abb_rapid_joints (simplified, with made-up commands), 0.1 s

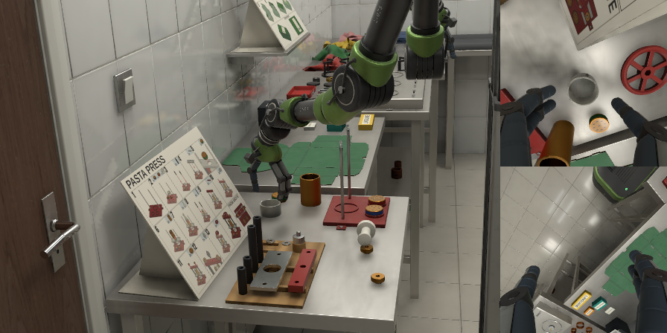R joints 85 11 115 -29 -96 -141, 66 -680 1109, 0 0 -100, 70 71 0, 126, tips 0 -75 146, 12 74 147, -12 74 147. L joints -46 22 54 -16 -37 -154, 490 -171 849, 0 0 -100, 87 -50 0, 82, tips 0 50 146, 12 -48 147, -12 -49 147. Torso joints 787. Base. Camera 37 1556 1522, 26 -91 -32, -96 -26 -7
T_ROB_R: MoveAbsJ [85.3,10.5,114.6,-29.3,-95.6,-141.2], v10, fine, tool0;
T_ROB_R: g_MoveTo 126.1;
T_ROB_R: Set_thumb [0.0,-74.9,145.6];
T_ROB_R: Set_index [11.5,73.7,146.7];
T_ROB_R: Set_middle [-11.5,73.7,146.7];
T_ROB_L: MoveAbsJ [-45.5,21.7,53.8,-16.4,-37.5,-154.5], v10, fine, tool0;
T_ROB_L: g_MoveTo 81.6;
T_ROB_L: Set_thumb [0.0,50.2,145.9];
T_ROB_L: Set_index [11.5,-48.4,146.5];
T_ROB_L: Set_middle [-11.5,-48.6,146.7];
Set_torso [787.2];
Set_base [0.0,0.0,0.0];

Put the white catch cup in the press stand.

T_ROB_R: Set_middle [-11.5,73.6,146.8];
T_ROB_L: MoveAbsJ [-45.6,22.2,51.4,-17.2,-35.7,-153.5], v100, fine, tool0;
T_ROB_L: g_MoveTo 73.6;
T_ROB_L: Set_thumb [0.0,46.1,145.9];
T_ROB_L: Set_index [11.5,-43.4,146.5];
T_ROB_L: Set_middle [-11.5,-43.6,146.7];
Set_base [-0.2,-0.1,0.0];
